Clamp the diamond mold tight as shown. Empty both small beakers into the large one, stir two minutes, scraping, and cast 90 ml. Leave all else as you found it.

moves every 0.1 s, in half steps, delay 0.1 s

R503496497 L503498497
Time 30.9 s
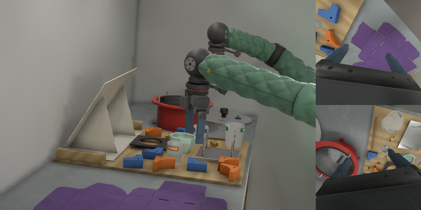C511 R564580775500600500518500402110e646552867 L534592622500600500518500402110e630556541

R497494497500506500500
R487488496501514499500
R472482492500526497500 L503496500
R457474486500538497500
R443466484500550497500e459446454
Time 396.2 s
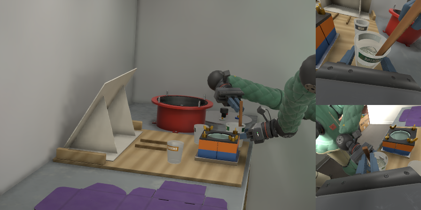C511 R591598755534538414407499463011e683608851 L581623749411532531533501594068e624539625

R481500428
R444498457
R425496496
R437496544
R471496572
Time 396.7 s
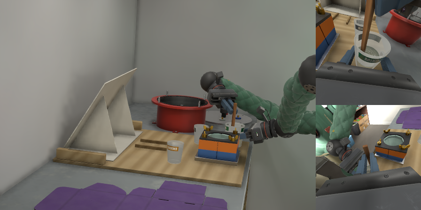C511 R580598746535538414408500462011e668624842 L581623750411532531533500594068e623539625

R518496573
R553496555e574440545
R569494512
R573494465
R549498436
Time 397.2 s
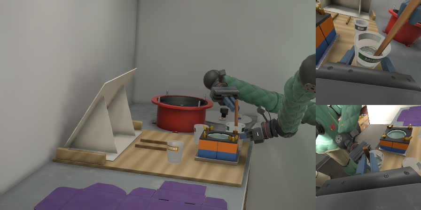C511 R588598757535538414407499462011e679613849 L581623750411532531533501594067e624538625

R513498426
R482500429
R450498459
R425496499
R435496546
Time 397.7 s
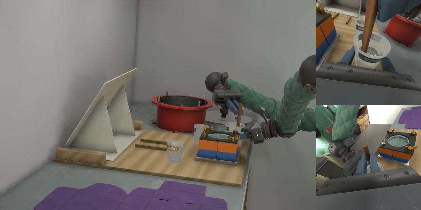C511 R585598744535538414408500462011e672621845 L581623750411532531533500594068e623539625

R467496577
R519496566
R557494536e568444542
R554494511
R525494503
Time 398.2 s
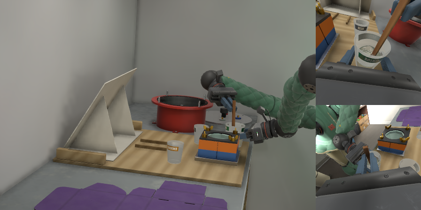C511 R585598757535538414407499463011e675617847 L581623750411532531533500594067e623538625

R504500499
hold
hold
hold
hold
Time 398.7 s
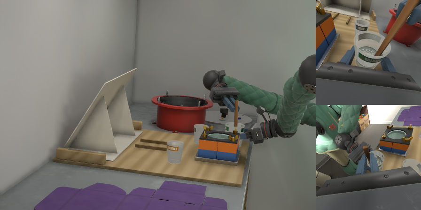C511 R585598757535538414407500462011e678614849 L581623750411532531533500594067e623539625

hold
R531496477499502499500
R552496456
R536494443499502501500
R501496442
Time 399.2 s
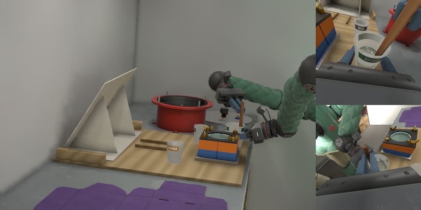C511 R592598751534538414407499463011e683608851 L581623750411532531533500594068e623539625

R473500442
R445500471
R425496511
R444494554
R478496582
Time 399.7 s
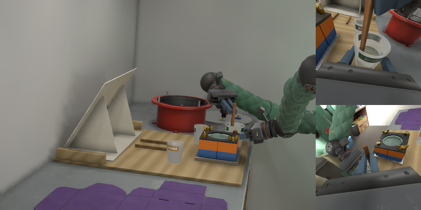C511 R579598746534537413407500463011e668624842 L581623750411532531533500594067e623539625

R518496573
R547496543e560450536
R561496518e564432538
R559496482e551442528
R557498444e528468514
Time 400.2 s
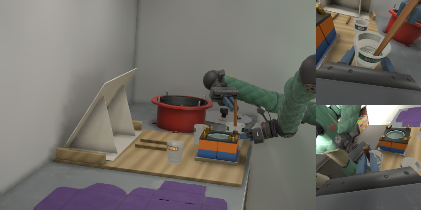C511 R586598758533537413407499464011e680612849 L581623750411532531533501594067e624539625

R532498428e486528492
R495496436
R470498445
R452498469
R432496509
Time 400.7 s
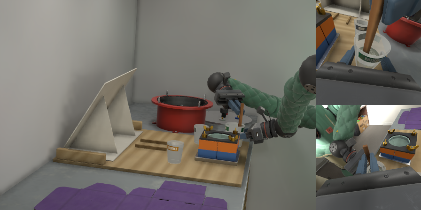C511 R587598744534537414407500463011e675617847 L581623750411532531533500594068e623539625

R440496553
R475496582
R518496576
R549496545
R560496514e561440535
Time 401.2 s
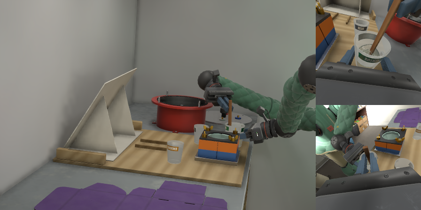C511 R580598758534536413407499464011e672620845 L581623750411532531533501594067e623539625

R559496488e551436528
R552496450e524468512
R533498426e487522493
R499498432e446584469
R468498447e423600455
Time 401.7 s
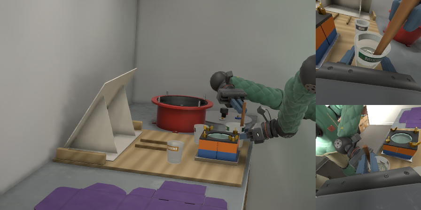C511 R591598748534538414407499463011e683608851 L581623749411532531533500594068e623539624

R450498465e417586450
R436496508e430558457
R440494550e453530471
R475496579e503494503
R518496579e541464526
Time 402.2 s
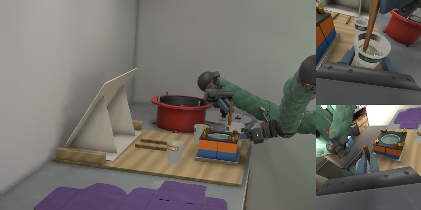C511 R578598750534536413407500463011e667624842 L581623750411532531533500594068e623539625

R549496550e564450538
R561496512e560442533
R561496487e555436529
R549496453e523474511
R532498425e480532489
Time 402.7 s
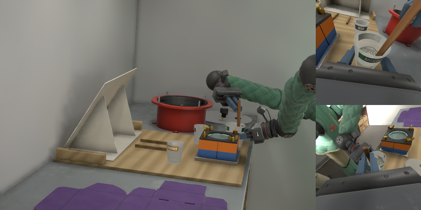C511 R589598756533537413407499464011e683608851 L581623750411532531533501594068e624539625

R498500425e440588467
R463498447e418600453
R442496474
R435496515
R447494557
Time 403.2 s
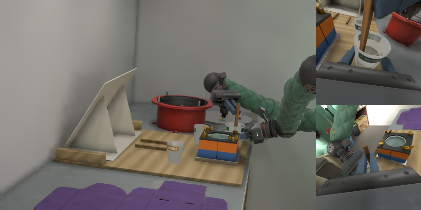C511 R583598744534537413407500463011e671621844 L581623750411532531533500594068e623539625

R485496584
R528496578
R557496539
R564496501e560430533
R561496473e548436525
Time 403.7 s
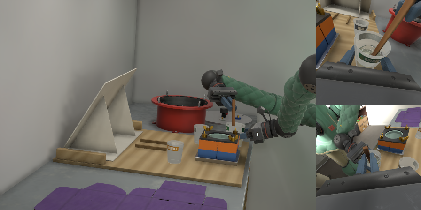C511 R585598759534537413407499464011e678615848 L581623750411532531533501594067e624539625

R540496442e504496501
R518498419e460566478
R480498432e420606455
R449498455e412602447
R435496495e422572451
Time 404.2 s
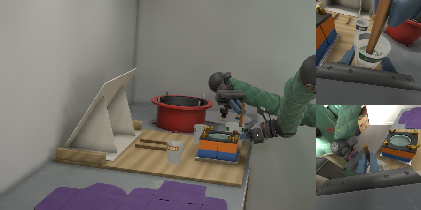C511 R588598745534537414407499463011e677615848 L581623749411532531533500594067e623539625

R440496539e452536469
R467496574e494500497
R514496583
R550494560
R568496516
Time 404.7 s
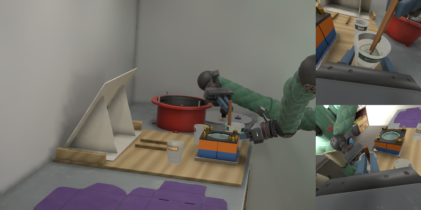C511 R580598758534536413407499464011e672620845 L581623750411532531533500594067e623539625

R568498480
R548498446
R520496419
R482500424
R443498455
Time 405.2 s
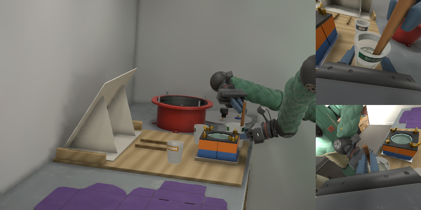C511 R591598747534537414407499463011e682609850 L581623749411532531533500594068e623539624

R428496496
R441496543
R474494572
R519496578e544458529
R553496555
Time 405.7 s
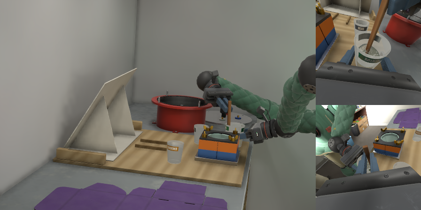C511 R578598754534536413407499463011e669623843 L581623750411532531533500594068e623539625

R571494513
R570496471
R546498442
R512498425
R480500429
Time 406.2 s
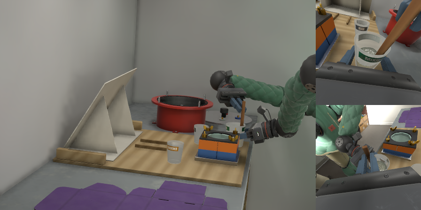C511 R592598751533538413407499464011e685604852 L581623749411532531533500594068e623539624

R442498460
R425496502500500500500
R441496549
R478496574
R522494569
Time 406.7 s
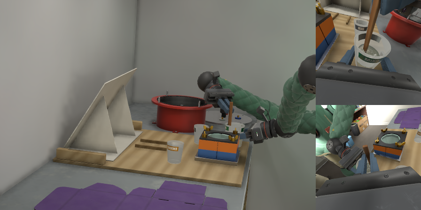C511 R578598751534537414407500463011e668624842 L581623750411532531533500594068e623539625

R553496549e573436543
R568496508
R572496464
R547498434
R509496425
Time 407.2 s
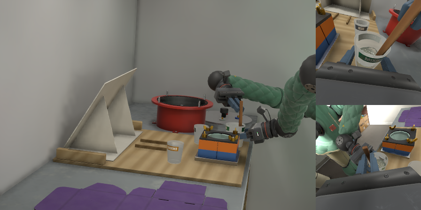C511 R591598754533538414407499463011e684606851 L581623749411532531533500594068e624539624

R477498430
R442498465
R424496509
R441496554
R478496577
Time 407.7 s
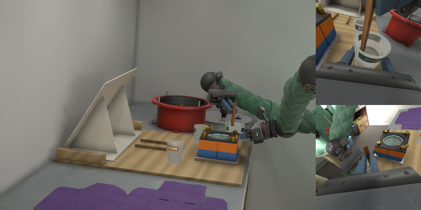C511 R579598747534537414407500463011e668623843 L581623750411532531533500594068e623539625

R526494559e547462529
R558496529
R550496507
hold
hold
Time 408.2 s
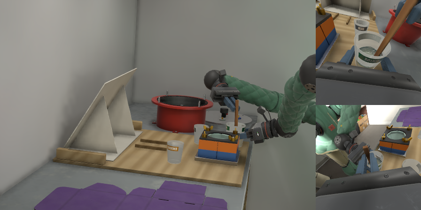C511 R586598757534537414407499463011e679612849 L581623749411532531533500594067e623538625

R500498500
hold
R522494486
R546494467
R541496447
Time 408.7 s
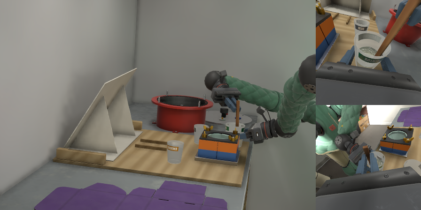C511 R588598755534537414407499463011e680611850 L581623750411532531533500594067e623539625

R508496438
R477500435499498499500
R445498465
R425496511
R441494554
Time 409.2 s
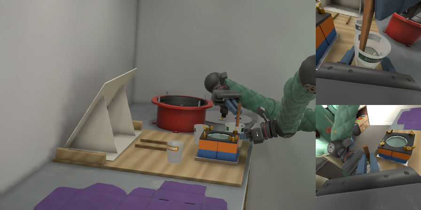C511 R583598744535537414407499462011e671621844 L581623750411532531533500594067e623539625

R475496582
R520496573e548464531
R551496542e567444540
R565496516
R562496474
